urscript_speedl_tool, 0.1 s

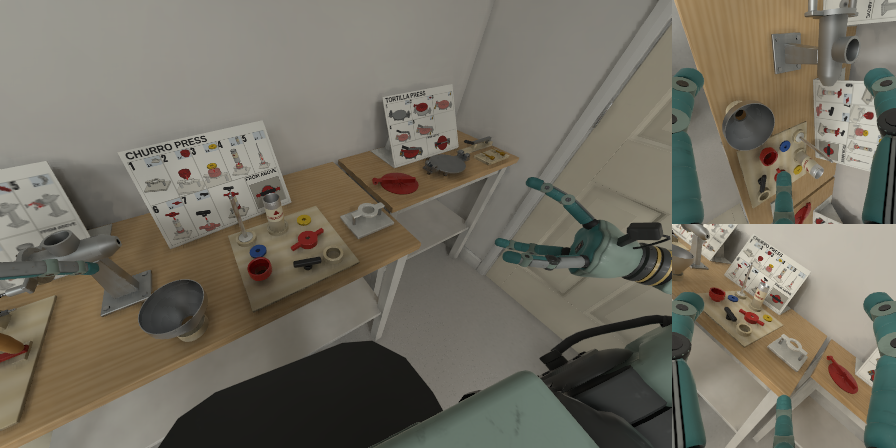R 323 305 309, -84 7 53, 54 4 84, 142, tips 0 -82 147, 71 41 147, -71 41 147. L -429 280 169, -33 83 46, -74 -52 42, 142, tips 0 82 147, 71 -41 147, -71 -41 147. Base. Camera 576, 0 69 72, 100 0 0

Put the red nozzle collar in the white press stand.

speedl(in_tool([0.003, -0.005, 0.001, 0.00, 0.00, 0.00]), a=5) # right
rq_move(0) # right
set_thumb([0.000, 0.000, 0.000]) # right
set_index([0.000, 0.000, 0.000]) # right
set_middle([0.000, 0.000, 0.000]) # right
speedl(in_tool([0.000, 0.000, 0.000, 0.00, 0.00, 0.00]), a=5) # left
rq_move(0) # left
set_thumb([0.000, 0.000, 0.000]) # left
set_index([0.000, 0.000, 0.000]) # left
set_middle([0.000, 0.000, 0.000]) # left
set_base([0.133, -0.263, -0.07])
